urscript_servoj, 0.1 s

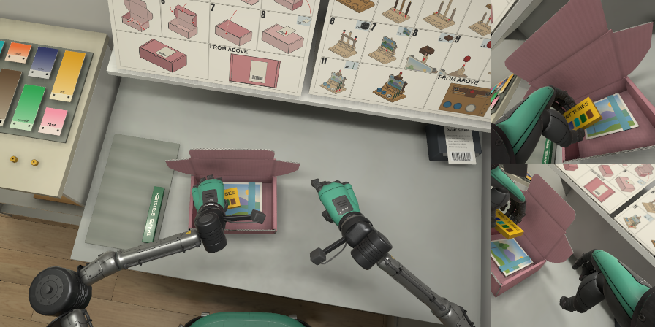R joints 56 62 -41 127 52 -64 35, 519 -160 994, 25 10 -96, 89 36 27, 41, tips 15 8 124, 15 85 125, 6 44 74, -10 40 66, -21 39 60. L joints 86 41 -79 115 45 -90 83, 524 88 938, 3 -4 -100, -98 -20 -2, 44, tips 15 -17 124, 21 -76 126, 3 -76 125, -13 -76 122, -28 -71 109. Torso joints 225. Base. Camera 286 15 2018, 30 1 -95, 3 -100 0
servoj([0.9795, 1.0849, -0.7237, 2.2169, 0.9009, -1.1213, 0.6145]) # right
rq_move(145) # right
set_thumb([0.015, 0.008, 0.124]) # right
set_index([0.015, 0.085, 0.125]) # right
set_middle([0.006, 0.044, 0.074]) # right
set_ring([-0.010, 0.040, 0.066]) # right
set_little([-0.021, 0.039, 0.060]) # right
servoj([1.5040, 0.7188, -1.3788, 2.0107, 0.7834, -1.5647, 1.4489]) # left
rq_move(138) # left
set_thumb([0.015, -0.017, 0.124]) # left
set_index([0.021, -0.076, 0.126]) # left
set_middle([0.003, -0.076, 0.125]) # left
set_ring([-0.013, -0.076, 0.122]) # left
set_little([-0.028, -0.071, 0.109]) # left
set_torso([0.225])
set_base([0.000, 0.000, 0.0000])

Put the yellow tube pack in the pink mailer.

servoj([0.9801, 1.0838, -0.7240, 2.2173, 0.9002, -1.1223, 0.6152]) # right
rq_move(146) # right
set_index([0.015, 0.086, 0.125]) # right
servoj([1.4754, 0.6603, -1.3933, 1.9515, 0.7701, -1.4370, 1.3238]) # left
rq_move(178) # left
set_thumb([0.015, -0.037, 0.120]) # left
set_index([0.020, -0.064, 0.124]) # left
set_middle([0.004, -0.069, 0.124]) # left
set_ring([-0.013, -0.074, 0.121]) # left
set_base([0.000, 0.000, -0.0001])
